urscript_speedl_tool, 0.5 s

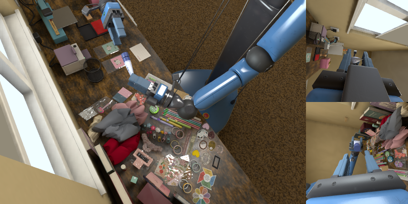R -95 637 563, 36 21 -91, -40 92 6, 44. L -40 673 403, -89 -20 41, 14 -98 -17, 34. Camera 1708, 4 90 43, 100 -5 0

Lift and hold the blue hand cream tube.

speedl(in_tool([0.000, 0.000, 0.019, 0.02, 0.00, 0.02]), a=5) # right
rq_move(134) # right
speedl(in_tool([0.000, 0.000, 0.000, 0.00, 0.00, 0.00]), a=5) # left
rq_move(183) # left
